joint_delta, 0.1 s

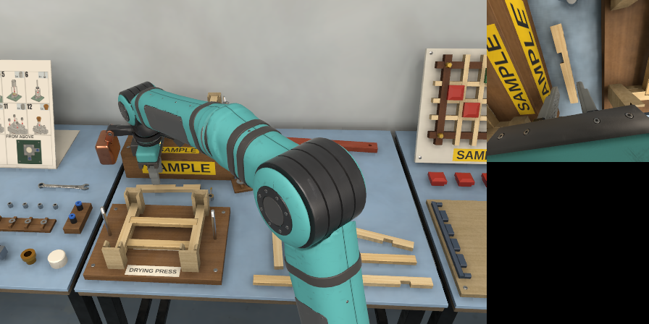R joints -32 14 93 -3 69 -52, 699 385 57, 8 -1 -100, -99 9 -8, 34. Camera -200 213 802, 78 -5 -63, -8 -100 -2

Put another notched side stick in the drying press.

R499501504500494501500
